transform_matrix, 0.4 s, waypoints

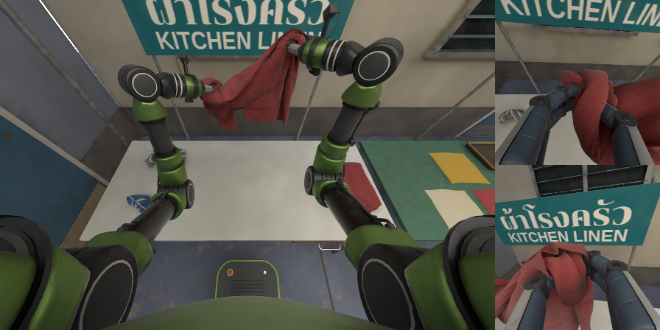R 669 -149 1575, 97 19 -18, 19 -98 0, 0, tips 0 -8 146, 12 6 147, -12 8 148. L 666 163 1439, 84 -8 -54, -10 -100 0, 2, tips 0 15 146, 12 -4 148, -12 -5 147. Base. Head 0 55. Camera 108 0 1768, 57 0 -82, 0 -100 0
right matrix: 0.173 0.191 0.966 0.669 0.030 -0.982 0.188 -0.149 0.985 -0.004 -0.175 1.575; gripper: 0.000; thumb: 0.000 -0.008 0.146; index: 0.012 0.006 0.147; middle: -0.012 0.008 0.148
left matrix: 0.539 -0.097 0.837 0.666 -0.050 -0.995 -0.084 0.163 0.841 0.003 -0.541 1.439; gripper: 0.002; thumb: 0.000 0.015 0.146; index: 0.012 -0.004 0.148; middle: -0.012 -0.005 0.147
base: 0.000 0.000 0.000
head: 0.000 0.961

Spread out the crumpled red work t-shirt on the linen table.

right matrix: 0.167 0.177 0.970 0.671 0.029 -0.984 0.175 -0.163 0.986 -0.002 -0.169 1.620; thumb: 0.000 0.026 0.122; index: 0.012 -0.021 0.131; middle: -0.012 -0.020 0.131
left matrix: 0.570 -0.080 0.818 0.669 -0.047 -0.997 -0.064 0.167 0.821 -0.002 -0.572 1.421; gripper: 0.000; thumb: 0.000 -0.021 0.125; index: 0.012 0.023 0.131; middle: -0.012 0.021 0.131
